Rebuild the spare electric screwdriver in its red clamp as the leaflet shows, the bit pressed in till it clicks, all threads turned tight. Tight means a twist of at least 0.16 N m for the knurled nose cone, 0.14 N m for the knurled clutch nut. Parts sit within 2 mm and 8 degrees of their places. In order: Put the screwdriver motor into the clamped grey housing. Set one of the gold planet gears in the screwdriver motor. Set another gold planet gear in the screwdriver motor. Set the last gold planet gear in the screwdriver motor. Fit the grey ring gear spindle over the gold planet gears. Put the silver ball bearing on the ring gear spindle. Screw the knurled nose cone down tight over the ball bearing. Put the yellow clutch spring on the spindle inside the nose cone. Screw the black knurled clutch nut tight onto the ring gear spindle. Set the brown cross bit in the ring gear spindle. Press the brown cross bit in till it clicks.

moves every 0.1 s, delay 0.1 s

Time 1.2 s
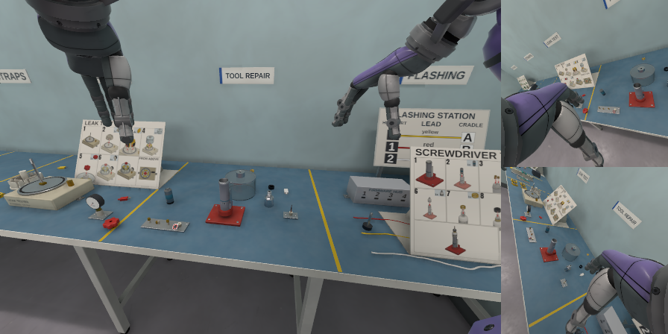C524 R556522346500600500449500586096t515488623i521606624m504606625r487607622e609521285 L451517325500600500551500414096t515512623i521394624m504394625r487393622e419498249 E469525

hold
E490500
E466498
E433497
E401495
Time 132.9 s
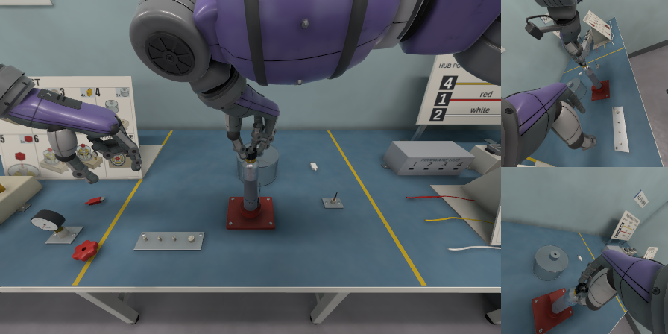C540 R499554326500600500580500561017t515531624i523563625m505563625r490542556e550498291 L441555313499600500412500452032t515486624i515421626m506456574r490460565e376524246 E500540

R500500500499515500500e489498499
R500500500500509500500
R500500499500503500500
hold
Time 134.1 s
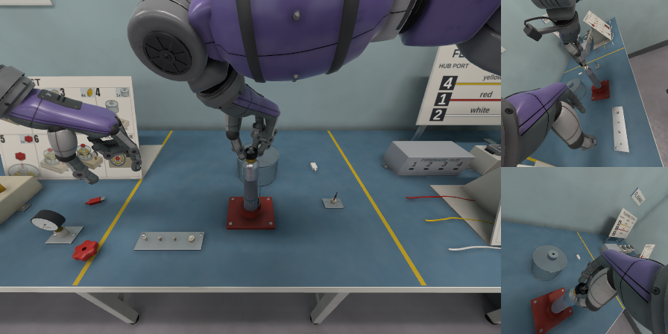C540 R499554326500600500567500575023t516528624i524566626m505565625r490542556e557495289 L441555313500600500412500452032t515486624i515421626m506456574r490460565e376524246 E500540

R501500499500447501500i500503500m500503500e551508492
R501500500500447501500r500499504
R501499500500447500500r500499505
R501500500500448500500t500499500m501500500r500498506e541521490
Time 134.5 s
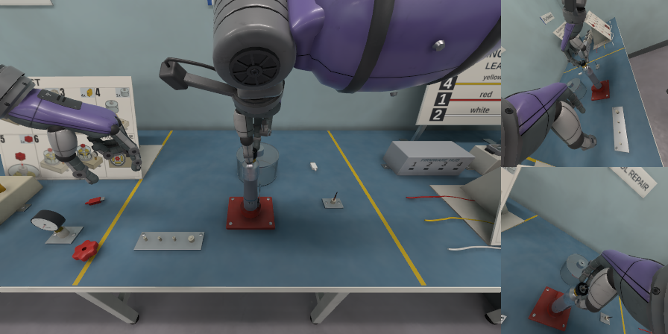C540 R499554326500600500503500600028t515526624i524569626m505568625r490542557e573499286 L441555313500600500412500452032t515486624i515421626m506456574r490460565e376524246 E500540

R501500501500449501500r500499506
R501500501500455501500
R501500502500466501500m500501500
R500500501500480501500
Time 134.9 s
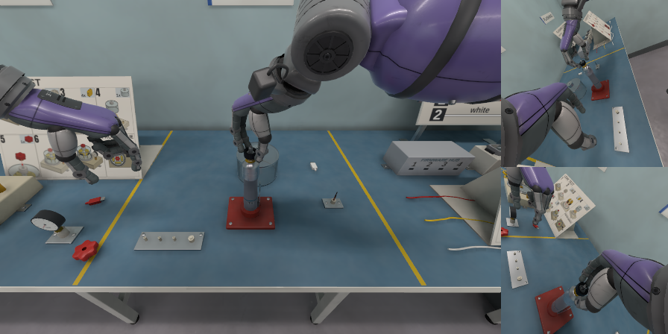C540 R500554326500600501431500572029t515525624i524569626m506568625r490540565e588510283 L440555313499600500412500452032t515486624i515421626m506456574r490460565e376524246 E500540

Rr500500501
R500500500
hold
Rt500502500i500497500m500497500
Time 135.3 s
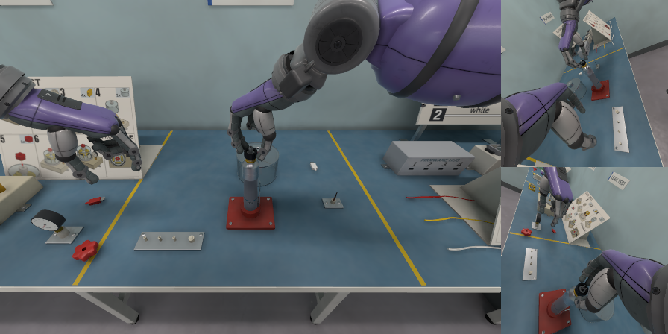C540 R500554326499600501423499564029t515525624i524569626m506569625r490540566e589512283 L441555313499600500412500452032t515486624i515421626m506456574r490460565e376524246 E500540

R500500500499502499500t500504500i500494500m500495500
R500500501499503499500m500495500
R500500501499505499500t500504500m500495500
R500500500500508500500i500500499m500495500
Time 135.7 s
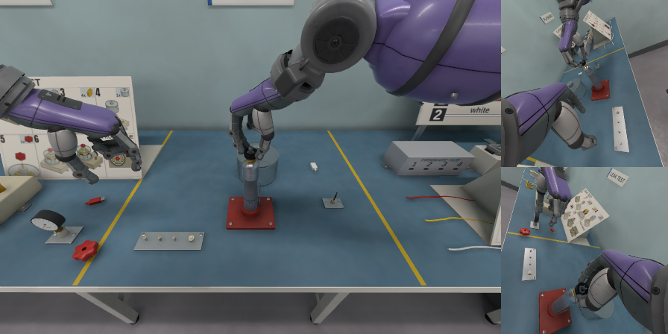C540 R500554326500600500425500566022t515528624i524565626m506565625r490540566e588511283 L441555313499600500412500452032t515486624i515421626m506456574r490460565e376524246 E500540

R500500500500512500500t500503499i499496499m500498499
R500500500500515500500t501514496i498491498m500493497r500500498e496490499
R500500500500516500500t502520494i498488497m499490495r500500497
R500500500500516500500t502519494r500500497
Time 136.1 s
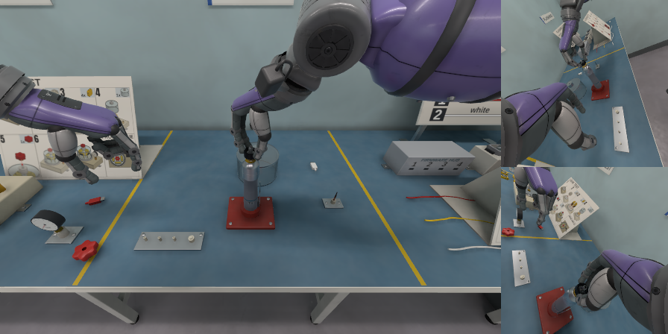C540 R500554326500600499441501581018t515530624i524563626m506563625r490540564e586507283 L441555313499600500412500452032t515486624i515421626m506456574r490460565e376524246 E500540

R501500500500516500500t503520494i498488497m500490496r500500497
R501500500500516500500i498488496r500500497
R500500500500516499500r500500497
R500500500500516499500r500500497e489490502
